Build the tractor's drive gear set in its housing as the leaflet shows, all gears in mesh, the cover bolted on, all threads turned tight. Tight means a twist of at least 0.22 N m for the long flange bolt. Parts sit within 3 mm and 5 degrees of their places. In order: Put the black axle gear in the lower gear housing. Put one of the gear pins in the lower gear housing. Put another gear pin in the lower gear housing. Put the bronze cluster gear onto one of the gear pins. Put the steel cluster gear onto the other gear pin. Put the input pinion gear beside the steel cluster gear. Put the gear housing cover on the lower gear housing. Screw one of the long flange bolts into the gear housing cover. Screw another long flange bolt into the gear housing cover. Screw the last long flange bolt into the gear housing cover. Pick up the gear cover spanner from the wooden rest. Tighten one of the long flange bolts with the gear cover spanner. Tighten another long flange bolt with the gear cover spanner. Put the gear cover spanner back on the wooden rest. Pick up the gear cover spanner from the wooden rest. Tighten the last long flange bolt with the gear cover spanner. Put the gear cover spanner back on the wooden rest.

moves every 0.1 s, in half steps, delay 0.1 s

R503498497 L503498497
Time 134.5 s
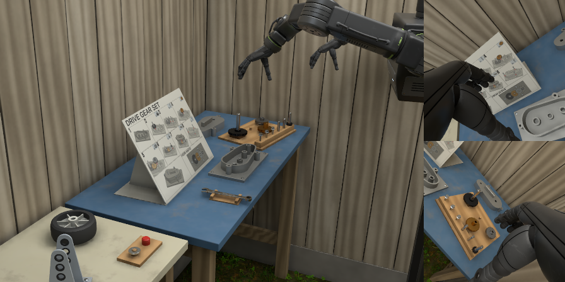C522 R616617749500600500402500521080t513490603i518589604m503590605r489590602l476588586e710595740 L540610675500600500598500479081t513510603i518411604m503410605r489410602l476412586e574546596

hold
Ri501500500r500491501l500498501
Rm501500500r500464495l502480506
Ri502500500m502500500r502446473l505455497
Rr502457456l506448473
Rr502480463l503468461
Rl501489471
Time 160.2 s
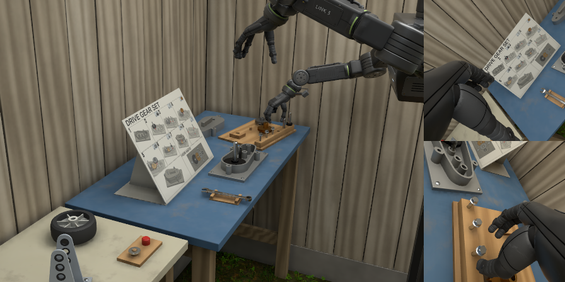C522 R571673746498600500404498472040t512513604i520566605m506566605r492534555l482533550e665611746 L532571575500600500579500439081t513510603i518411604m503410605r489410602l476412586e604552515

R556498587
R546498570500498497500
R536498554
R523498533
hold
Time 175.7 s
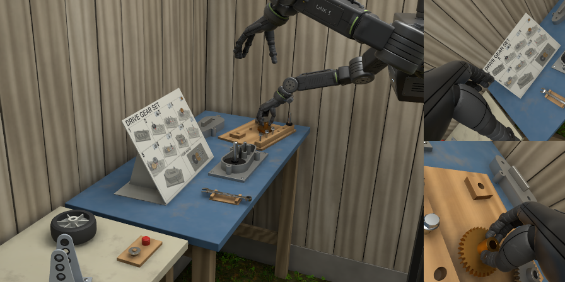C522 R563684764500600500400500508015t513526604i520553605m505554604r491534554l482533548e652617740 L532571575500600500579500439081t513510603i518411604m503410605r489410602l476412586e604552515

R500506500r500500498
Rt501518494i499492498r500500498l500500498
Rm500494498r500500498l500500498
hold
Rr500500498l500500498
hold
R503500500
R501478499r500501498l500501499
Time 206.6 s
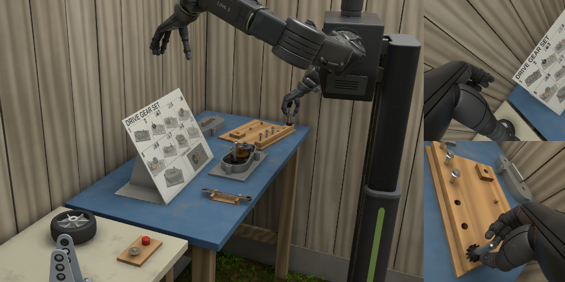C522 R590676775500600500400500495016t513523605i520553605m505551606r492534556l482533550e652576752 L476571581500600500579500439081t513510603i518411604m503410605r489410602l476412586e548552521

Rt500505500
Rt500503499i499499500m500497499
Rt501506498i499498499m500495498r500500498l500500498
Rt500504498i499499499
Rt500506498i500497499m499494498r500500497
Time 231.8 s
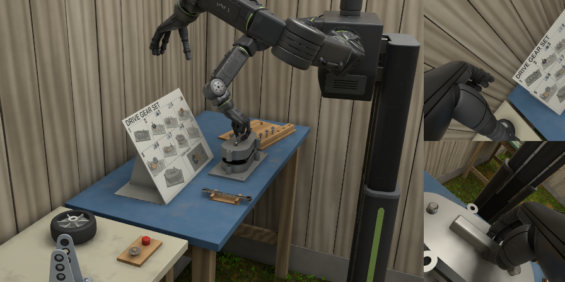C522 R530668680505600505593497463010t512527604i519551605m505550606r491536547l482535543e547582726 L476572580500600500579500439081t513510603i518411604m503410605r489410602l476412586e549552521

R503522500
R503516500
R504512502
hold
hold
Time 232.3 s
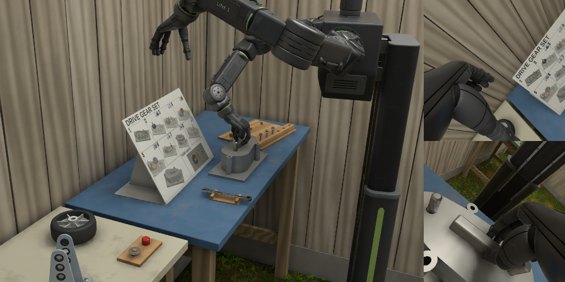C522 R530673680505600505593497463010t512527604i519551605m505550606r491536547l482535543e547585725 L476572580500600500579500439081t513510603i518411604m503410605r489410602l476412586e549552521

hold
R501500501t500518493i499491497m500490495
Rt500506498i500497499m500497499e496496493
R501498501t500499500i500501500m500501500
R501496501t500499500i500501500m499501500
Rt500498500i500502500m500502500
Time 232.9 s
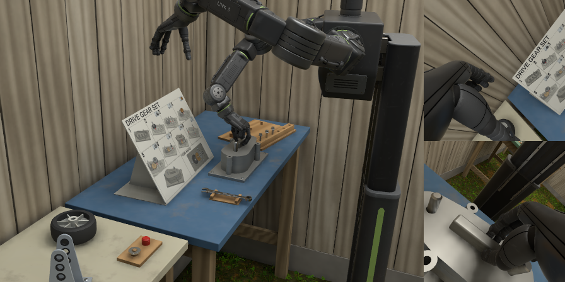C522 R530673680505600505593497463013t512526604i520552605m505552606r491536547l482535543e547585725 L476571580500600500579500439081t513510603i518411604m503410605r489410602l476412586e549551521

R503494503t500498500i500502500m500502500
R504488502t500495500i500506500m500507499r500499501l500499501
R504480502t500493500i500508500m500508499r500498503
R504474502i500506500r500499505l500498504
R504472502t501497500i500502500r500499504
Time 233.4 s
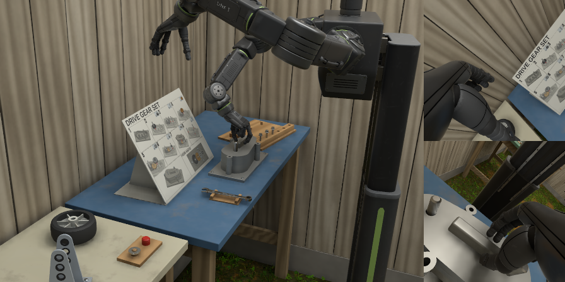C522 R530671680505600505593497463027t512520604i520560605m505559606r491534549l481534544e547584725 L476572580500600500579500439081t513510603i518411604m503410605r489410602l476412586e549551521

R503478500
Rr500500502l501499502
R501494501r500500502l501499502
Rm500499500
Rr500500502l500500501
Rl500500501
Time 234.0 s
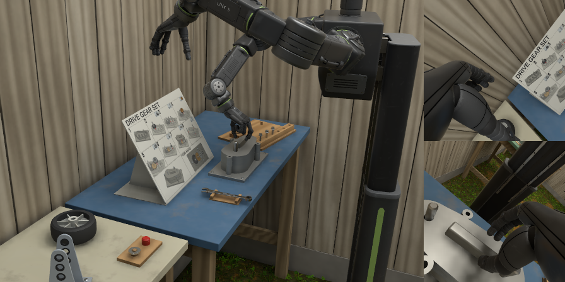C522 R530668680505600505593497463030t513518604i520560605m505561605r492534553l482532548e547582726 L476572580500600500579500439081t513510603i518411604m503410605r489410602l476412586e549551521

R504496504500502500500t500497500i500503500m500503500
R511482515500512500500i500504500r500500501l500501501
R517468530500522503500t500497500
R531472556500534503500e547468571
R544484579498542504500
R553502595497546503500
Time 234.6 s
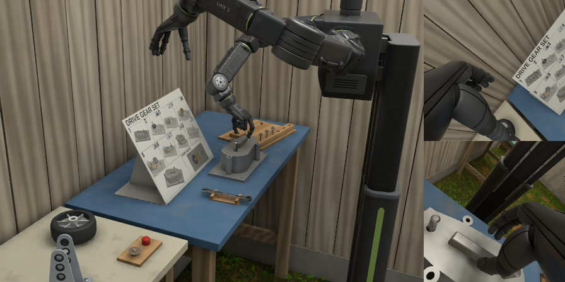C522 R532664684504600504589498454036t513515604i520564605m505563605r492534556l482533550e551579733 L476572580500600500579500439081t513510603i518411604m503410605r489410602l476412586e549551521

R557512603497548503500
R559518604497550503500
R559520604498550504500
R557520603498550504500
R557522603498550504500
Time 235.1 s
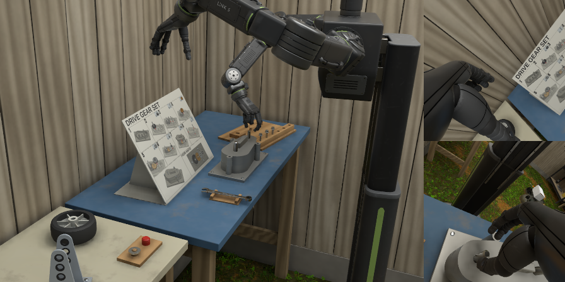C522 R542666704503600501569499428036t513515604i520564605m505564605r492534556l482533550e571578751 L476571581500600500579500439081t513510603i518411604m503410605r489410602l476412586e549552521

R553526595500546503500
R548532587500542503500
R536536565500532503500
R525538542
R515528522501510501500
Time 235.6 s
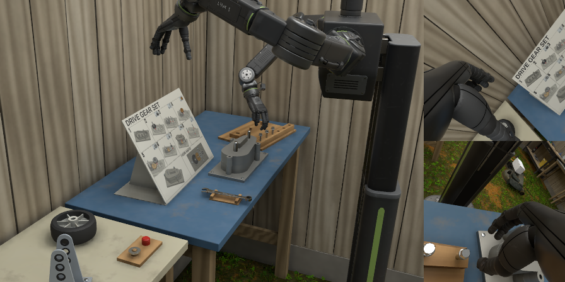C522 R552672722500600500544500410036t513515604i520564605m505564605r492534556l482533550e590579760 L476571581500600500579500439081t513510603i518411604m503410605r489410602l476412586e549552521

hold
hold
hold
R503500500500500500500
hold
Rt500504500i500497500m500497500
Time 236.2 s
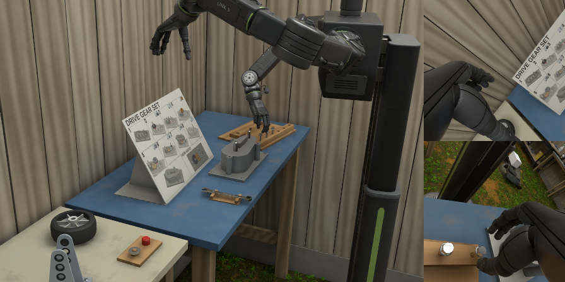C522 R554676724500600500540500408036t513515604i520564605m505564605r492534556l482533550e592581760 L476571581500600500579500439081t513510603i518411604m503410605r489410602l476412586e549552521

R501506501t500506500i500495500m500494500
R501514501
R501520501t500505500i500495500m500494500
R500522500499502501500t500504500i500495500m500494500
R500520500t500504500i500495500m500494500
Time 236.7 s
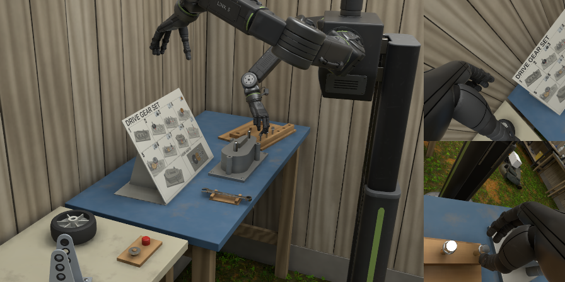C522 R554678725500600500540500408023t513521604i520558605m505556606r492534556l482533550e591582760 L476571581500600500579500439081t513510603i518411604m503410605r489410602l476412586e549552521

R500516500t500504500i500495500m500494500
R501508499500500500500t500504500i500495500m500494500
Rt500504500i500495500
R503500500t500504500i500495500
Rt500502500i500499500m500498499
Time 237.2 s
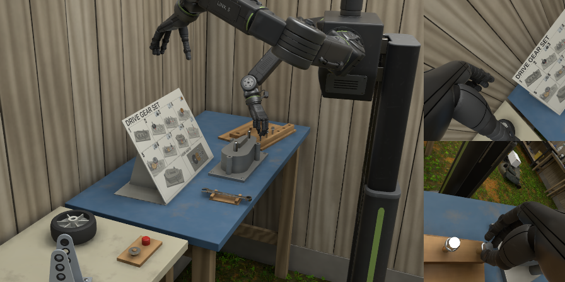C522 R553680725500600500539500408011t513526605i520551605m505549606r492534556l482533550e590583759 L476571581500600500579500439081t513510603i518411604m503410605r489410602l476412586e549552521

Rt500506498i500498499m500496498r500500499l501500499
Rt500507497m500495497r500500497l501500498
Rt500508498i499497499
Rt500508498i499496499m499494498l501500498
R501496499r500500498l500500498
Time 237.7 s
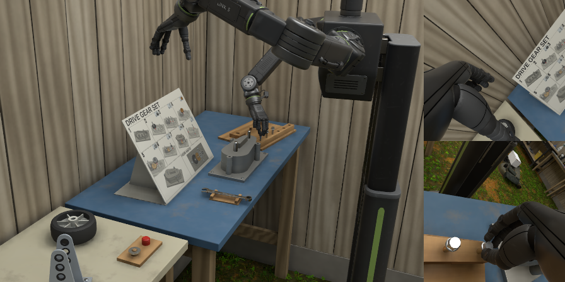C522 R553681725500600500539500408008t513528604i520549605m506548605r492534553l482533548e590583759 L476571581500600500579500439081t513510603i518411604m503410605r489410602l476412586e549552521

R501474499r500500498
R502450496500502500500r500500498l500500498
R502436473500508500500
R502434443500516500500r500500498l500501498
R503442412500520500500t500509497r500500498
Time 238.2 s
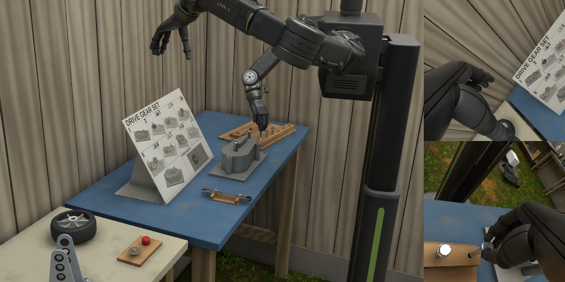C522 R553673723500600500537500407007t513528604i520549605m505547606r492533551l482533545e593581760 L476571581500600500579500439081t513510603i518411604m503410605r489410602l476412586e549552521

R504450390500524500500t500510497i499496499m500494497
R503456377500526500500t500511496i499496498m500493496r500501498l500501499
R500460374497526500500i499495498l500501499
R492460374497526500500
R480462376497526500500t500510497r500501499e436492481
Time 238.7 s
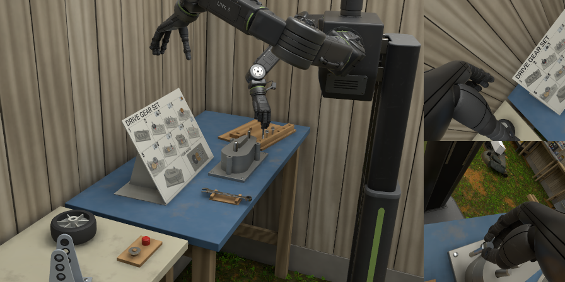C522 R553665704500600501524501403006t513529604i519549605m505548606r492534548l482535543e593578761 L476571581500600500579500439081t513510603i518411604m503410605r489410602l476412586e549552521

R460464381497526500500
R443466389499526501500
R427468396499526501500
R419470401499528501500
R411470405499528501500e402488441
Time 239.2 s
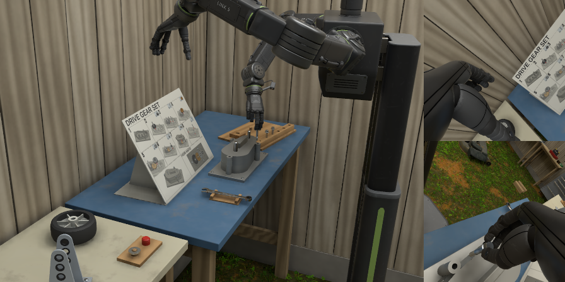C522 R545658681501600501506501400006t513529604i519548605m505548606r492535547l482535543e578577755 L476571581500600500579500439081t513510603i518411604m503410605r489410602l476412586e549551521

R410472406499526501500e402486433
R411476408499526501500e408482430
R414484411499526501500
R425506422499524501500
R441530440499520501500
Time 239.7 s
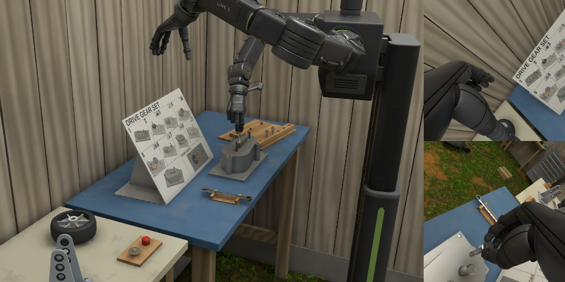C522 R527654663501600501488501401006t513529604i519548605m505548606r492535547l482535543e560574743 L476571580500600500579500439081t513510603i518411604m503410605r489410602l476412586e549551521

R462546462
R481548480
R492534491
R499520499t499510497i500496499r499501499
Rt498508497i500497499m500493497
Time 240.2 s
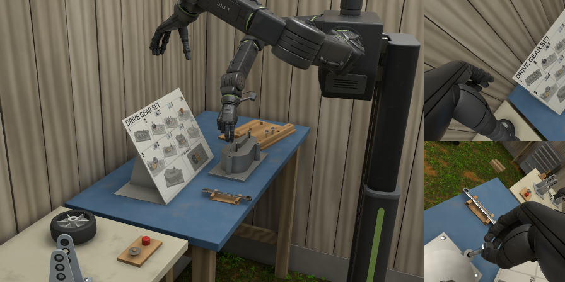C522 R519660655501600500480500402006t513529604i519548605m505548606r492535547l482535543e552579734 L476572580500600500579500439081t513510603i518411604m503410605r489410602l476412586e549551521

Rt498506498i500498499m500494497r500501500
hold
Rt500507498
R503498500500500503500
R504500502494500505500
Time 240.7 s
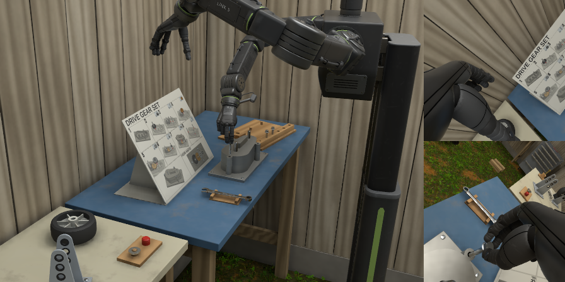C522 R519662655501600500480500402007t512528604i520548605m505548606r492536547l482535543e552580734 L476572580500600500579500439081t513510603i518411604m503410605r489410602l476412586e549551521

R506502500490500510500t500508498m500493497
R504504502
R504504502
R504506502i499497499
R503508500t500509497m500492496
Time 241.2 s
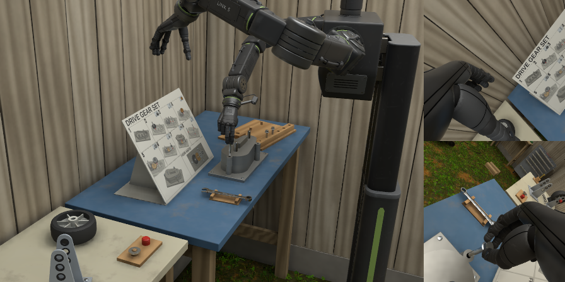C522 R519662654497600496480495402007t512529604i520548605m505548606r492536547l482535543e554581735 L476571580500600500579500439081t513510603i518411604m503410605r489410602l476412586e549551521

R503510500
R503512500t501509497
Rm499493496
Rt501510497
Ri499497499m499492496
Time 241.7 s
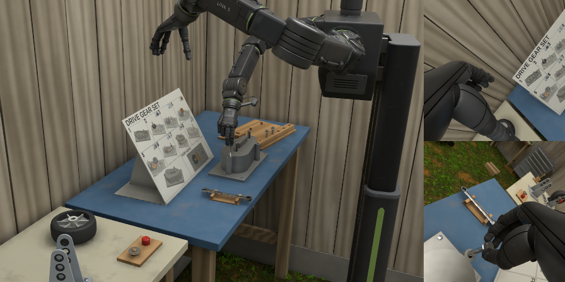C522 R519664654496600496480495402006t512529604i520548604m505548605r492536547l482535543e554582735 L476571580500600500579500439081t513510603i518411604m503410605r489410602l476412586e549551521

Rt502511497i499496499m500493497
hold
hold
R504498502
R504494502e496488498
R503490500e496488498
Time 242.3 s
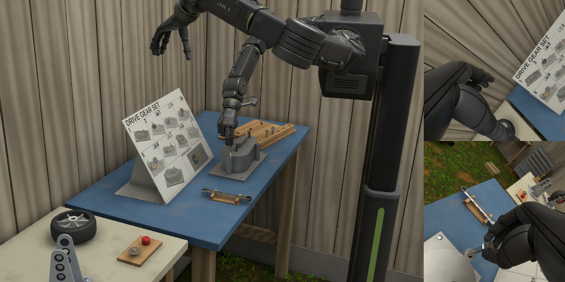C522 R519664654496600496480495402006t513529604i520548605m505548606r492536547l482535543e554582735 L476572580500600500579500439081t513510603i518411604m503410605r489410602l476412586e549551521

R503488500t500508497m500494497
R503490500t500506498i499497499
hold
hold
Rt500507498
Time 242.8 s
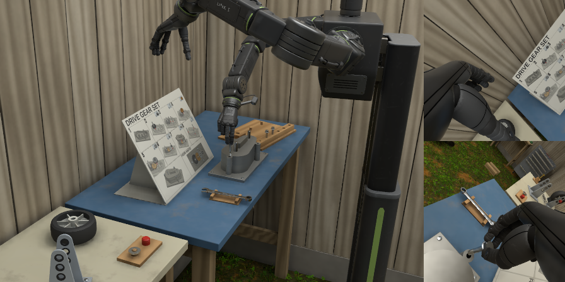C522 R519662654496600496480495402007t513529604i520549605m505548606r492536547l482535543e553580735 L476572580500600500579500439081t513510603i518411604m503410605r489410602l476412586e549552521

hold
hold
R504500502504500507500e500500500
R504500502508500512500
hold
R506500500504500507500e504512502
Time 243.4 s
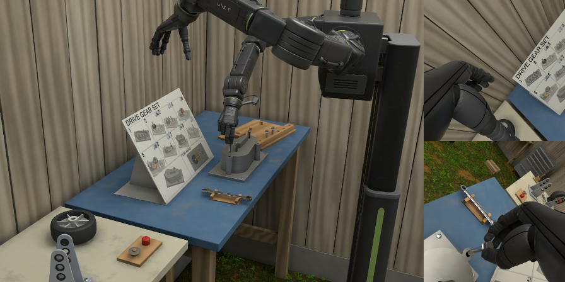C522 R519662654494600497480496402007t513529604i520549605m505548606r492536547l482535543e553580735 L476572580500600500579500439081t513510603i518411604m503410605r489410602l476412586e549552521

R504502502
R504506502
R503508500
R503512500
hold
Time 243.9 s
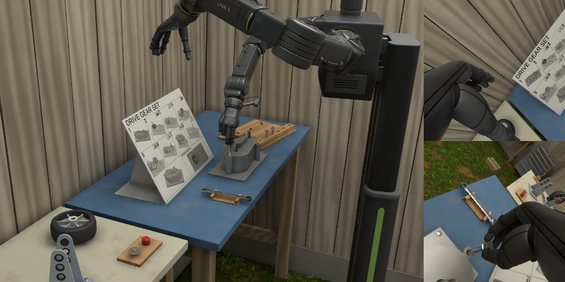C522 R519663655491600499480497402007t513529604i520549605m505548606r492536547l482535543e554582735 L476571580500600500579500439081t513510603i518411604m503410605r489410602l476412586e549551521

hold
hold
hold
R503508500
R503514500
R504520502
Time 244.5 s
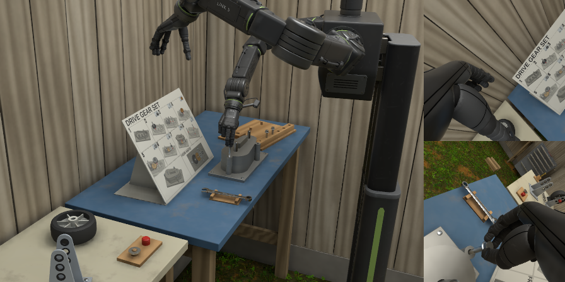C522 R519665654491600499480497402007t513529604i520549605m505548606r492536547l482535543e554583735 L476571580500600500579500439081t513510603i518411604m503410605r489410602l476412586e549551521

R504522502
R504524502
R501524501
R503524500t499507498
R503524500
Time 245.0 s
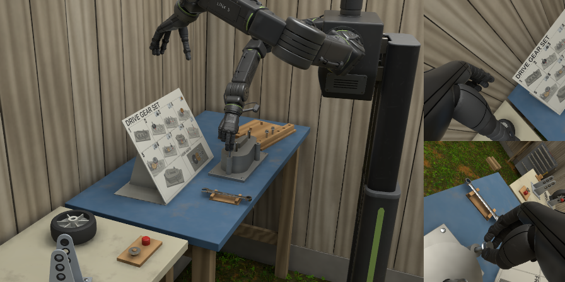C522 R519669654491600499480497402007t513529604i520549605m505548606r492536547l482535543e554586734 L476572580500600500579500439081t513510603i518411604m503410605r489410602l476412586e549551521

R503520500
R503514500
hold
hold
hold
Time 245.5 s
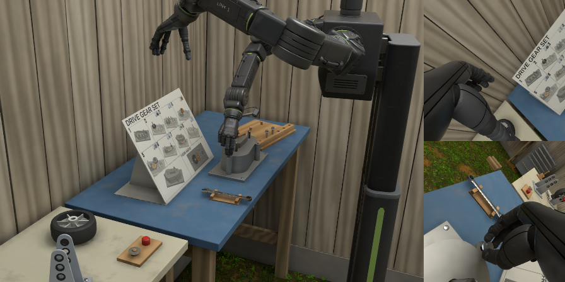C522 R519673654491600499480497402007t512528604i520549605m505548606r492536547l482535543e554588733 L476572580500600500579500439081t513510603i518411604m503410605r489410602l476412586e549551521

Rt501509497i500497499
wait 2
Rt501505499i500499500m500497499
Rt500500501i499500500m500499500
R507498502t500499500i500501500m500501500
R513500499500500497500t500498500i500502500m500502500
R530500497500500489500i500503500m500503500
R540498496502500482500t500497500i500503500m500503500
R528498509502500485500t500498500m500502499
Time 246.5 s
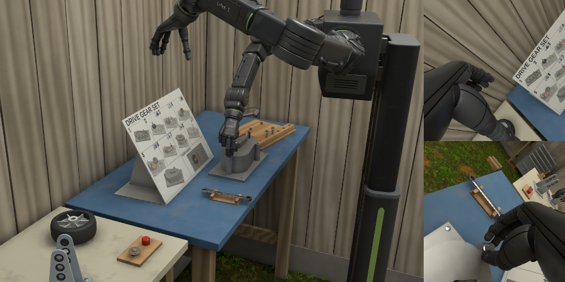C522 R520673654493600499480498402012t511526604i520550605m505551606r492536547l482535543e554588733 L476572580500600500579500439081t513510603i518411604m503410605r489410602l476412586e549551521

R505498523t500500499m500501499
R475500529t501500500i500501500m500503499r500498502l500500501
R452498522i500501500m500502500r500497503l501497503e495500494
R442500508
R445502494m498494499r500500502l501498502
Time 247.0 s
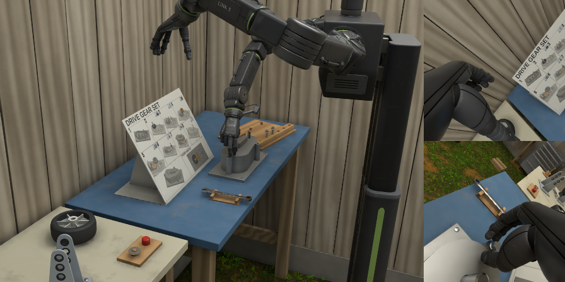C522 R521673657500600500480500402019t512524604i520553605m507560606r492534549l482534544e554587733 L476571580500600500579500439081t513510603i518411604m503410605r489410602l476412586e549551521

R468500480m499495499r500500501l500500501
R500500470i499496499m500499499r500500501
R534498469i500499500r500500502l500500501
R556498475r500500502l500500501e488478490
R562498494i500501500l500500501e497480503
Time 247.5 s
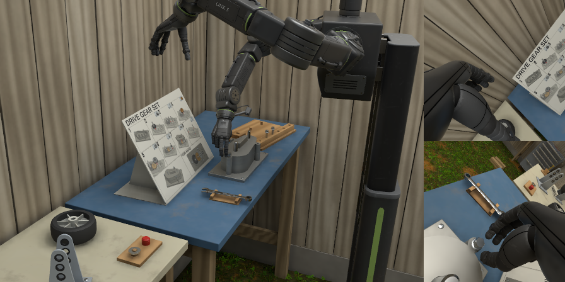C522 R515673654500600500480500402017t512524604i520553605m505554605r492533551l482532546e550588729 L475572581500600500579500439081t513510603i518411604m503410605r489410602l476412586e549552521

R558498509t505504500m500500501r500500502l500500501
R532498525l501500501e519500526
R504498534l501500501e523510528
R473500533r500500501l500500501
R452500525t499500500r500500501l500500501
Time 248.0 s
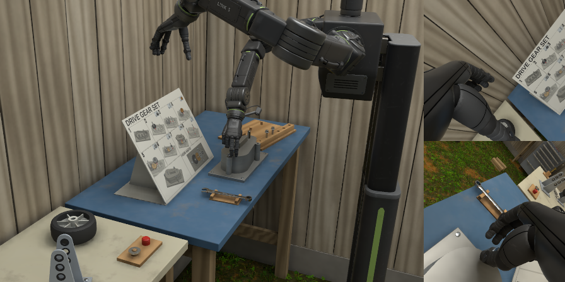C522 R524673655499600500480500402016t513525605i520554605m505554606r492533554l482532548e552585732 L476571580500600500579500439081t513510603i518411604m503410605r489410602l476412586e549552521

R443500509m499498499
R448502494m499493498
R470500479i499497500l500501501
R501500469i499496500m500499500
R532498470i500499500e482484481
